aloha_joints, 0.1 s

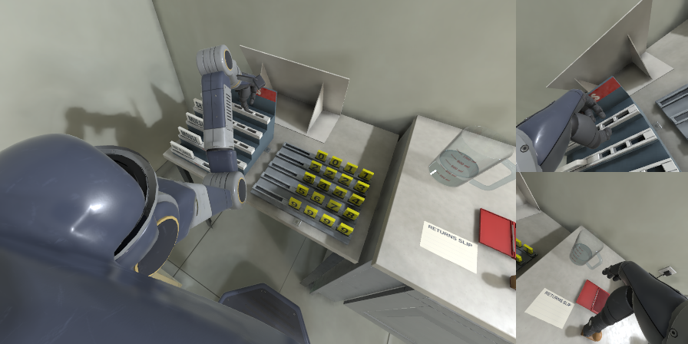R joints 60 69 -48 99 56 -97 17, 516 -338 1119, 0 0 -100, 100 0 0, 96, tips 15 -12 123, 21 106 124, 4 106 125, -13 107 122, -28 104 102. L joints 12 43 19 84 3 -88 -26, 588 384 994, 6 2 -100, -100 -8 -6, 10, tips 16 -29 124, 16 -64 125, 6 -43 74, -10 -40 66, -22 -40 59. Torso joints 622. Base. Head 32 56. Camera 95 38 1471, 48 30 -83, 53 -85 0
[0.213, 0.756, 0.336, 1.459, 0.053, -1.536, -0.446, 0.10, 0.016, -0.029, 0.124, 0.016, -0.064, 0.125, 0.006, -0.043, 0.074, -0.010, -0.040, 0.066, -0.022, -0.040, 0.059, 1.042, 1.203, -0.840, 1.722, 0.975, -1.694, 0.295, 1.00, 0.015, -0.012, 0.123, 0.021, 0.106, 0.124, 0.004, 0.106, 0.125, -0.013, 0.107, 0.122, -0.028, 0.104, 0.102, 0.622, 0.000, 0.000, 0.000, 0.561, 0.970]

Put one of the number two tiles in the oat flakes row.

[0.109, 0.675, 0.309, 1.531, 0.021, -1.515, -0.342, 0.10, 0.016, -0.030, 0.124, 0.015, -0.064, 0.125, 0.006, -0.043, 0.074, -0.010, -0.040, 0.066, -0.022, -0.040, 0.059, 1.042, 1.203, -0.840, 1.721, 0.975, -1.693, 0.295, 1.00, 0.015, -0.012, 0.123, 0.021, 0.106, 0.124, 0.004, 0.106, 0.125, -0.013, 0.107, 0.122, -0.028, 0.104, 0.102, 0.622, 0.000, 0.000, -0.001, 0.559, 0.970]
